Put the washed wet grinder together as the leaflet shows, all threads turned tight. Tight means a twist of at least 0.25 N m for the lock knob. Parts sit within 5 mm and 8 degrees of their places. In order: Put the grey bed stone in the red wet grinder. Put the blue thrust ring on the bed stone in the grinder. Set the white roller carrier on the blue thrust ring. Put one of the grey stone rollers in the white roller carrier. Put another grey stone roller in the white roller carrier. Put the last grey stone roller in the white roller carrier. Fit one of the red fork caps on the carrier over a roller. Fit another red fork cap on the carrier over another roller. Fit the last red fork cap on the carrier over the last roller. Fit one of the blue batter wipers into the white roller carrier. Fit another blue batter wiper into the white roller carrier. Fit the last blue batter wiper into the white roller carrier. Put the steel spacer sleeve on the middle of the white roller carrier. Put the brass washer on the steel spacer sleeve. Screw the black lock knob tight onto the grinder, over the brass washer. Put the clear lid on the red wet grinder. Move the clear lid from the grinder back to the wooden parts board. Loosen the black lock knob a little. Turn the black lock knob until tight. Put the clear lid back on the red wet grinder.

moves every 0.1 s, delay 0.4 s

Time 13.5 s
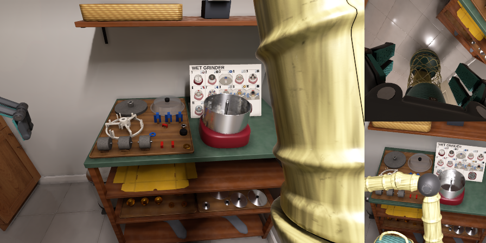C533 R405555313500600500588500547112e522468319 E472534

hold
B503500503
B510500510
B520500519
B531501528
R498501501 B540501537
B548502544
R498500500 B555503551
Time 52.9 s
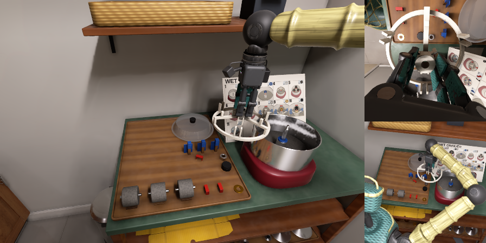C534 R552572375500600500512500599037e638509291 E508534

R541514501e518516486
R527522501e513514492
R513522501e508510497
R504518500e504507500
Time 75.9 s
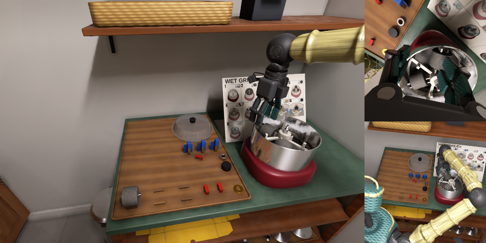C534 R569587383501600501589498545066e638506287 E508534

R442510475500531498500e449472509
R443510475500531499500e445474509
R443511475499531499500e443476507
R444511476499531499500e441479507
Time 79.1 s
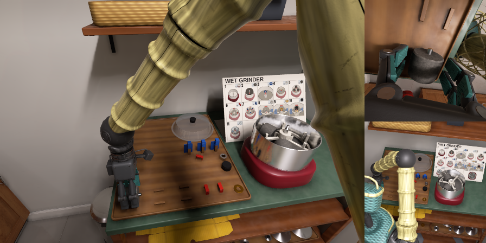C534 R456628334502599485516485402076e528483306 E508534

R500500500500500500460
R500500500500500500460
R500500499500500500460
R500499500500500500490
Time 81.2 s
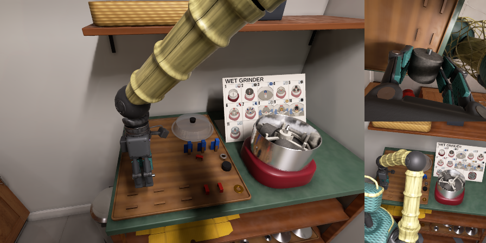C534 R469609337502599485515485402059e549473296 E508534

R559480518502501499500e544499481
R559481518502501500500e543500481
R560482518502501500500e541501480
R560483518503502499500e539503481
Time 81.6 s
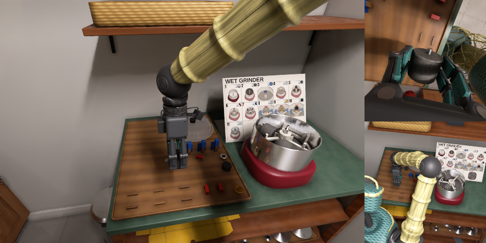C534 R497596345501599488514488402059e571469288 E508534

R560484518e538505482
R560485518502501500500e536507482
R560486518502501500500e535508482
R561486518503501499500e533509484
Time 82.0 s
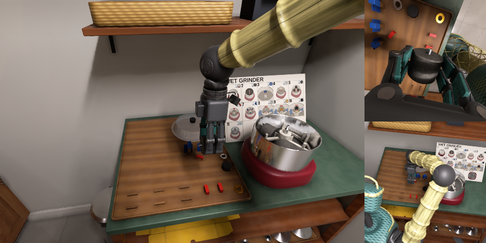C534 R523588353500600491512491401059e590469280 E508534

R561487518502501499500e531510486
R561488519502501499500e529511488
R561489519502501499500e527512489
R561490518502501500500e525513490
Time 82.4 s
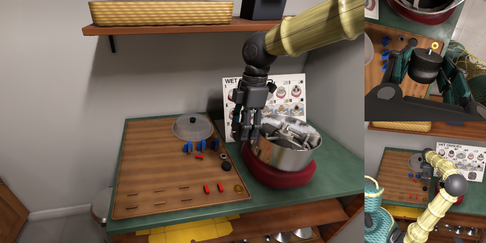C534 R549582361499600494510495401059e607472272 E508534

R560492518502501500500e524514493
R556496517502501499500e521514496
R549501515e517513499
R536507511501501499500e512511502
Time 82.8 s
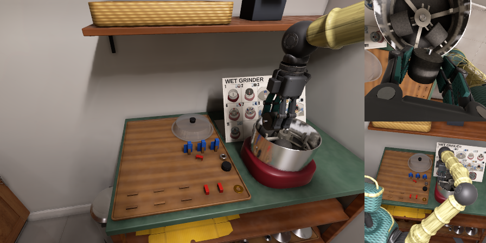C534 R573578368500600497509497400059e621478266 E508534

R522514508e508509505
R510523504e505508508
R503529501e504508509
R500527500e503507508
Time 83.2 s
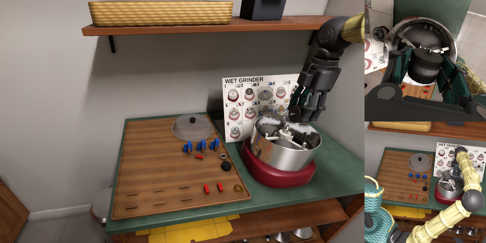C534 R601576375499600499508500400059e631484264 E508534

R499519499
R499508500
hold
hold
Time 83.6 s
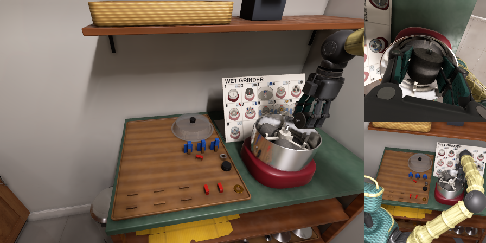C534 R607586378500600500507500400059e634488267 E508534

R499504500500499500500
R499510500500498500500
R499512500
R500511500
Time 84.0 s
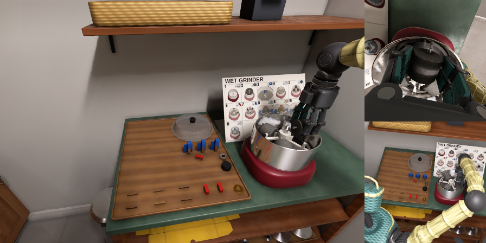C534 R607592378500600500507500400059e634489269 E508534

R499511499e502505505
R499511499e503505505
R499512500e502504505
R500512500e501504506
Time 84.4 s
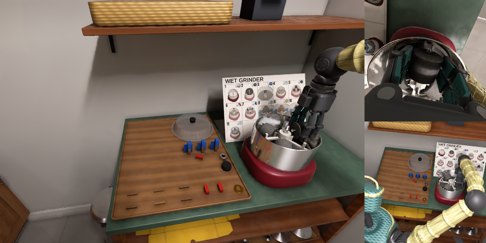C534 R607595378500600500509500400059e634490270 E508534

R500510500e500504504
R499506500e500503503
R499502499
hold
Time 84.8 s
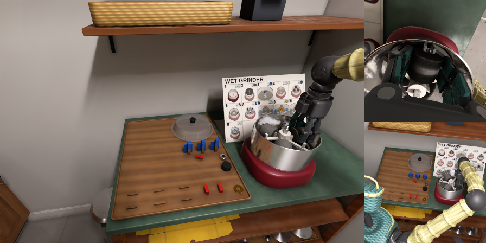C534 R607602378500600500509500400059e635492273 E508534

hold
hold
R499500500500499500510
R499500500500499500507
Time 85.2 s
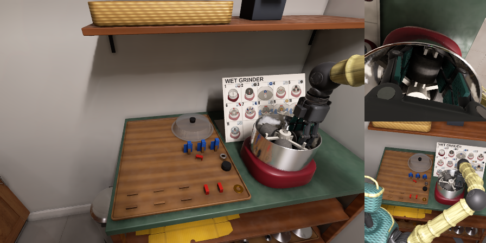C534 R607605378500600500509500400059e635493274 E508534

hold
hold
hold
hold
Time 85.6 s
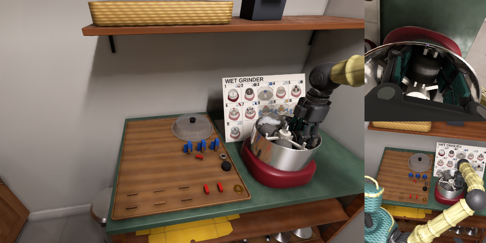C534 R607605378500600500510500400065e636493274 E508534

R499488500
R500475500
R499462499e499490486
R497455499e498489485
R489458495e493486486
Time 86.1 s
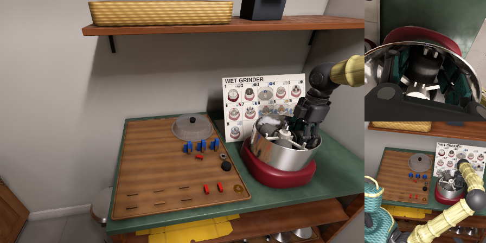C534 R607605378500600500510500400066e636493274 E508534

R477466490500500499500e488484487
R462477483500500498500e483481489
R451488477500499498500e479479492
R446498475500499497500e475479495
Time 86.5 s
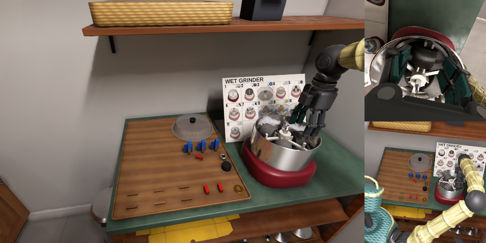C534 R607591378500600501510501400066e635489268 E508534

R444506475500499497500e472481499
R445513475500498497500e471482503
R446516475500498497500e469483507
R447521475500499498500e466485510
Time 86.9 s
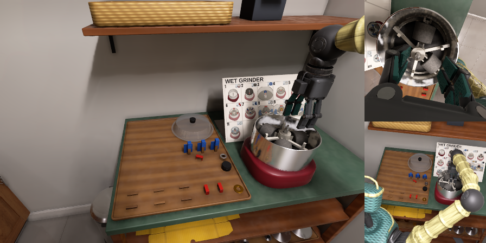C534 R592580371502600501510501401066e628481263 E508534

R448526476500499498500e464487514
R451531477500499498500e462490519
R454536479500499498500e459493523
R460542482500499498500e458497527
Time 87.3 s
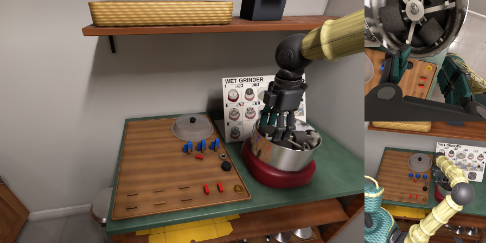C534 R568585360508600502512501401066e614472264 E508534

R467546485500499499500e459502531
R478544490500499500500e467505530
R488539494e475508527
R494530497e484508521
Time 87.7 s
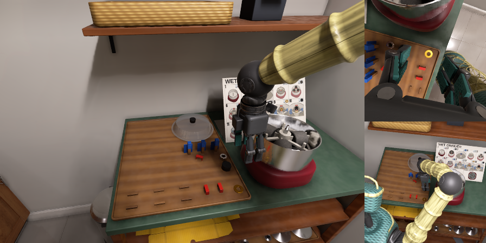C534 R549596351512599502514500401066e596467272 E508534

R497521499e490507515
R499511500e496504507
Re499501502
hold
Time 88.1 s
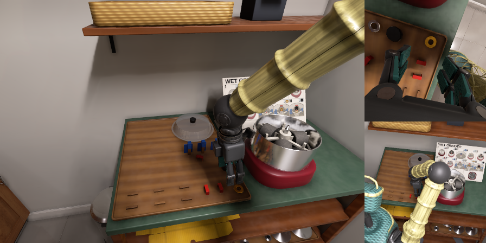C534 R536617345514599502515500401066e580468285 E508534

hold
R500510501500499500473
R500519503e492508515
R500519503e492508514
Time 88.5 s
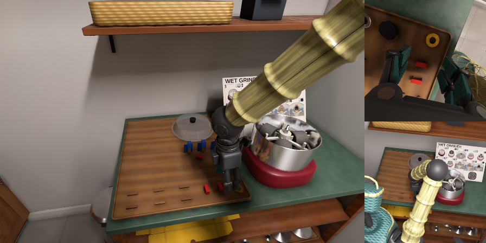C534 R535623345514599502515500401066e577470289 E508534

R500513501e493505509
R500505499e496502504
Re499500501
hold
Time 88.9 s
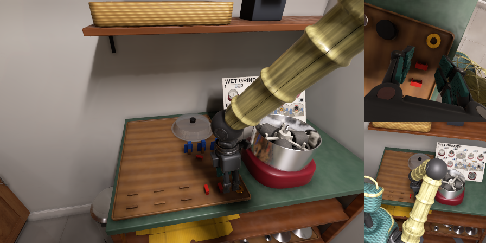C534 R536627345514599502516500401043e576472292 E508534

hold
R500500500500500500461
hold
hold
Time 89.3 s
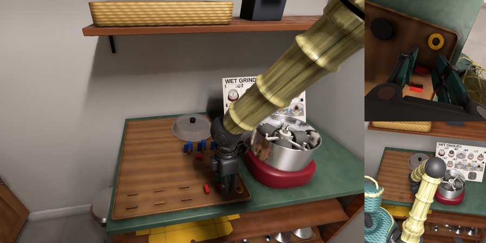C534 R536630346514599502516500401039e574473295 E508534

hold
hold
hold
R500488500
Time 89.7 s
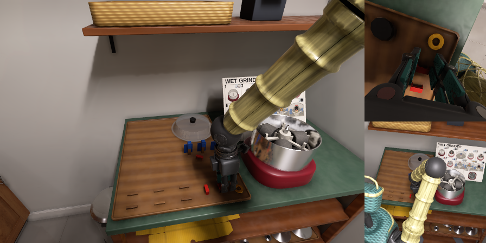C534 R536630346513599502516500401030e574473295 E508534

R501475501e515492483
R504462504501503500500e523489475
R508453508501508500500e524487469
R515449515502515500500e519487467
R521449521503521500500e512488469
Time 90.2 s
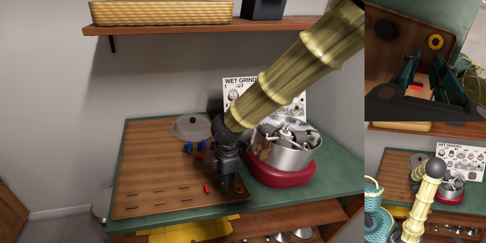C534 R536628345513599502516500401028e575472293 E508534

R527453527503525499500e505489476
R531458532503527499500e497491484
R534464536504529498500e491494491
R537469538505530497500e487496498
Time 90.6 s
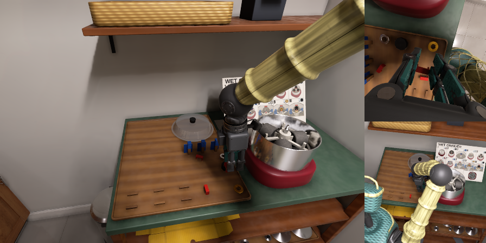C534 R541606351513599503499503400028e584467280 E508534

R540474540504529497500e485499507
R540480541504528497500e485503515
R540490541503525496500e487507522
R538499538503521496500e490511526
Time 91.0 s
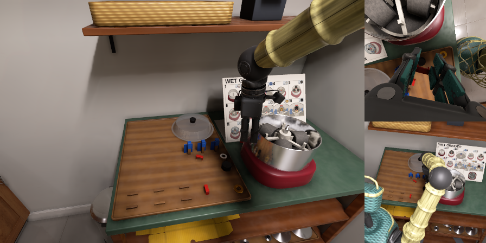C534 R555588365515599502459508409028e585463272 E508534

R529511530502515497500
R520521520501509498500e486510524
R510522511e480506518
R503518504e485503511
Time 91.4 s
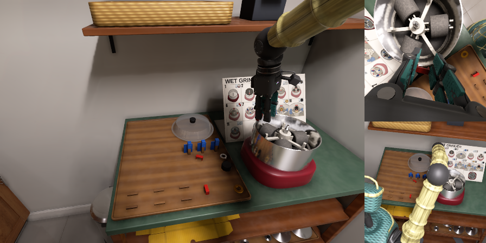C534 R571581380519598500430513430028e580465278 E508534

R500510500501500499500e493502505
Re498501501
R500501500
hold
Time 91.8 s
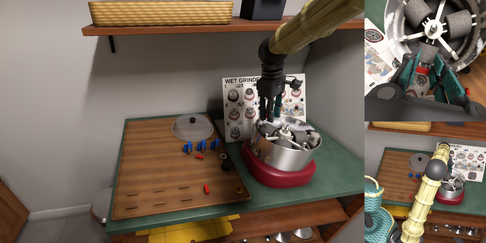C534 R580589390521598498420516442028e576469288 E508534

hold
hold
R500501499
R500503500e492499502
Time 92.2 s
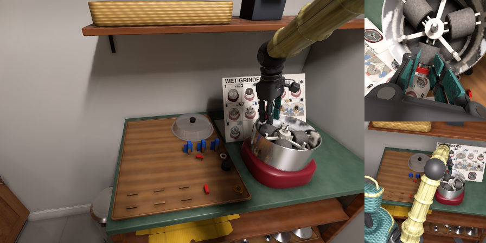C534 R580590390522598499420517442028e574470289 E508534

R499504500e486499503
R499504500500501500500e486499502
R500504500e490500502
R500504500e496501502
R500504500e499501501
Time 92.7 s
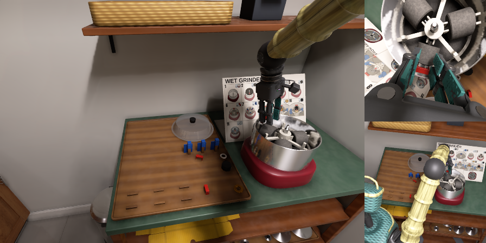C534 R580591390522598499420517442028e572470290 E508534

R500504500e500501501
R500503500e500501501
R501502500e501500501
R502501501499500502500e509502502
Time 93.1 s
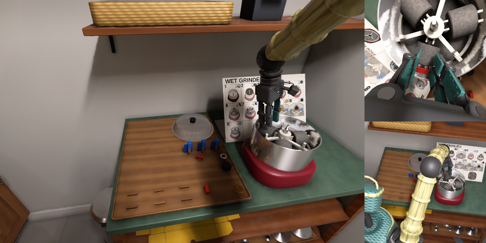C534 R580593390522598498419517443028e568470291 E508534

R503500502496500505500e521506504
R503501502494500508500
R503503502494500509500
R501504501495500507500
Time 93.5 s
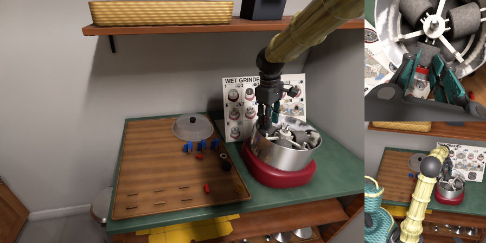C534 R581595390522598498419517443028e568470291 E508534

R500503500
R499504500499500501500
R499504500
R500504500
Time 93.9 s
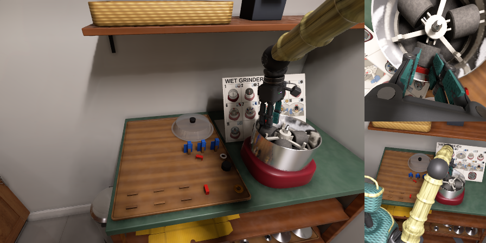C534 R582595391511599491418504442028e578474294 E508534

hold
hold
R500500500
hold
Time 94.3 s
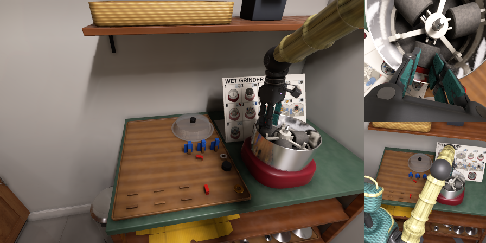C534 R582597391508599489418500442028e581476296 E508534

hold
hold
R499500500500500500510
R499500500500500500508
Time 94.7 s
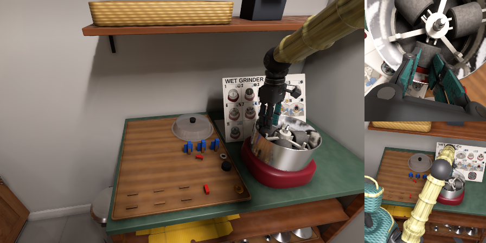C534 R582597391508599489418500442028e581476296 E508534

hold
R500499500
hold
hold
hold
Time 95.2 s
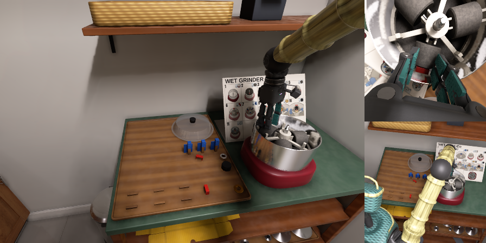C534 R582597391508599489418500442037e581476296 E508534

R500489499
R498479498
R492475494500498500500
R484478487500495500500e497488483
R472484478500490500500e495484477
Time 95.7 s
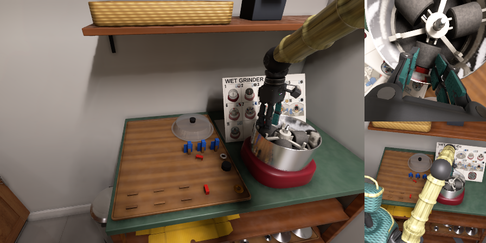C534 R582597391508599489418500442036e581476296 E508534

R462491469500485500500e492483475
R456497464500480500500e491484475
R454502463499477500500e493487477
R455507463499475500500e495489481
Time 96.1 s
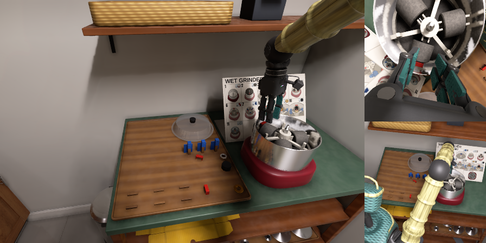C534 R578588388508599489420500439036e580471289 E508534

R456511464499473500500e496491484
R455516464499473501500e496494489
R456520464499474501500e495497493
R459526466499475501500e493499500
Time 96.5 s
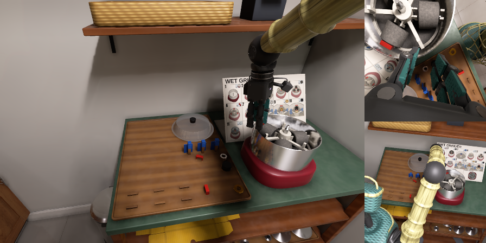C534 R560586374512599492441501419036e576464279 E508534

R462532469500476501500e490501507
R467538474500479501500e487505515
R473542479499483501500e483509522
R482541486499489501500e481510524
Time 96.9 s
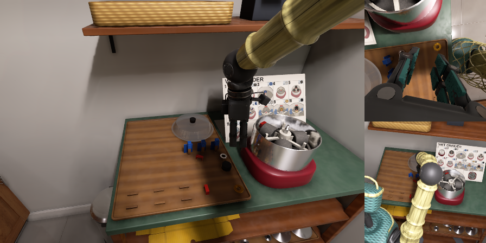C534 R541593358514599497478500402036e572461273 E508534

R490536492500495501500e482510522
R496528496e487509518
R499519498e491507513
R500509500e496504506
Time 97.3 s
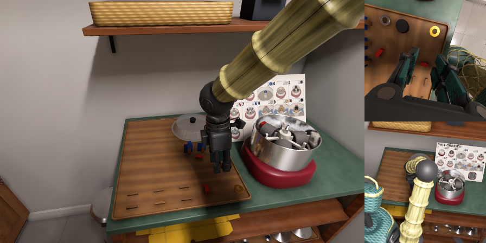C534 R528606347515599501507500400036e565463279 E508534

R499503500500500500500e499502502
hold
hold
R500510501500499500503
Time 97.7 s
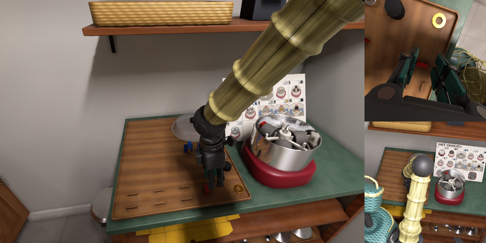C534 R524622343514599502514500401036e558466287 E508534

R500519501
R499519500500499500500
R499513500
R500506499
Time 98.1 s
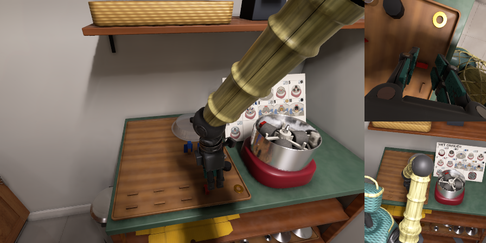C534 R523622343514599502514500401036e558467287 E508534

hold
R500500500
hold
R500500500500500500461
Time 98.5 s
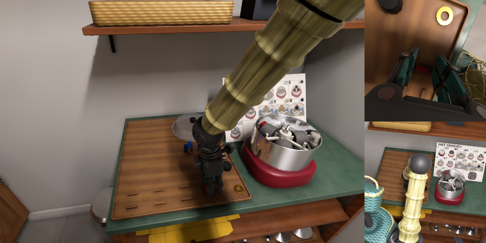C534 R523630344514599502516500401039e553470292 E508534

hold
hold
hold
hold
hold
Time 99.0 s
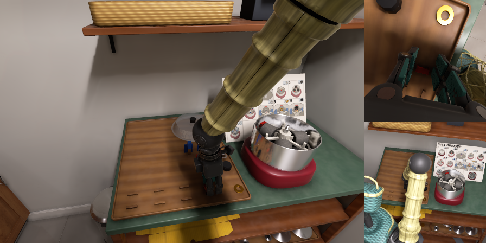C534 R523630344514599502516500401038e553470293 E508534

R500489500e510496494
R501476500e519491486
R507464501500497500500e530487478
R513456503499493500500e541488473
R523453507497487499500e553492473
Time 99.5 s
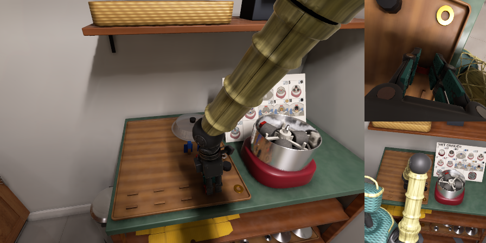C534 R523630344514599502516500401028e553470292 E508534

R533454510496482498500e559498476
R540458512496478498500
R544462513496475498500
R547466514495474497500e556511482
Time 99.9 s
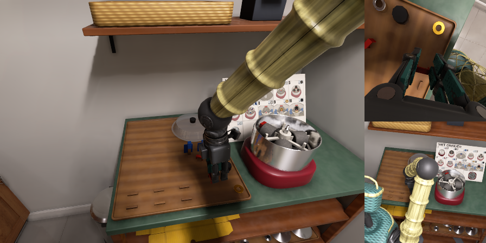C534 R527613345514599503523500403028e566465283 E508534

R550469515496473496500e552514484
R552473516497473495500e547515484
R553477516497475495500e542516485
R550486515498479496500e536516488
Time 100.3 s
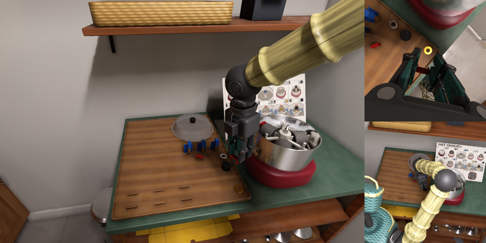C534 R543597349514599502551495414028e592466272 E508534

R546496514498483496500e530515492
R536509511499488497500e521514499
R524518508500493498500e513511504
R513520504500496498500e506507507
